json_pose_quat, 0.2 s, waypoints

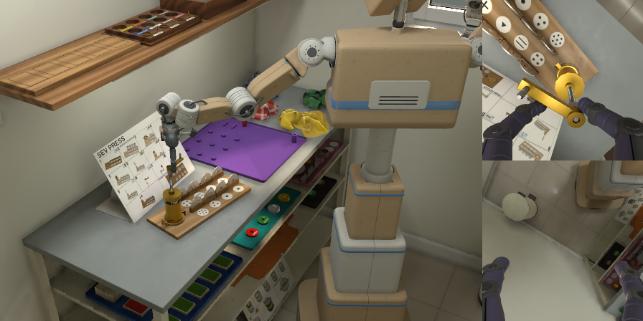R 361 -389 416, 0 0 -100, 0 100 0, 126, tips 0 -74 146, 0 74 147. L -127 756 247, 0 1 -100, -99 -16 0, 38, tips 0 27 146, 0 -27 147. Base. Camera -1754 486 1285, 85 2 -53, 2 -100 0
{"right": {"position": [0.361, -0.389, 0.416], "rotation": [0.001, 0.000, -1.000, 0.001], "gripper": 0.126, "thumb": [0.000, -0.074, 0.146], "index": [0.000, 0.074, 0.147]}, "left": {"position": [-0.127, 0.756, 0.247], "rotation": [0.001, -0.762, 0.648, 0.003], "gripper": 0.038, "thumb": [0.000, 0.027, 0.146], "index": [0.000, -0.027, 0.147]}, "base": [0.000, 0.000, 0.000]}

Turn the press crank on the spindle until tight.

{"right": {"position": [0.360, -0.389, 0.417]}, "left": {"position": [-0.135, 0.749, 0.247], "rotation": [0.001, -0.579, 0.815, 0.002], "gripper": 0.035, "thumb": [0.000, 0.028, 0.147], "index": [0.000, -0.024, 0.146]}}
